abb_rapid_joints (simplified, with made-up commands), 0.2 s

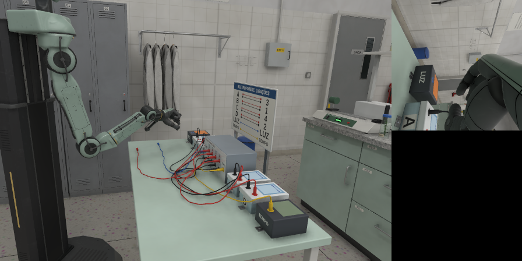R joints -46 7 113 22 -47 -71, 486 491 149, 73 38 -57, -22 92 33, 9, tips 23 36 129, 23 76 131, 8 52 89, -13 48 79. Torso joints 604. Base. Camera 874 -1022 528, -18 95 -25, 98 20 3
MoveAbsJ [-45.8,6.9,112.7,22.4,-47.3,-71.0], v10, fine, tool0;
g_MoveTo 9.2;
Set_thumb [22.6,36.0,128.7];
Set_index [23.4,76.4,130.6];
Set_middle [7.9,52.2,88.7];
Set_ring [-13.4,48.4,79.1];
Set_torso [603.8];
Set_base [0.0,0.0,0.0];

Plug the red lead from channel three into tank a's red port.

MoveAbsJ [-46.8,4.4,119.6,16.4,-53.5,-53.0], v200, fine, tool0;
g_MoveTo 9.0;
Set_thumb [22.5,35.7,128.3];
Set_index [23.2,76.3,130.7];
Set_middle [7.8,52.0,89.8];
Set_ring [-13.4,48.4,79.3];
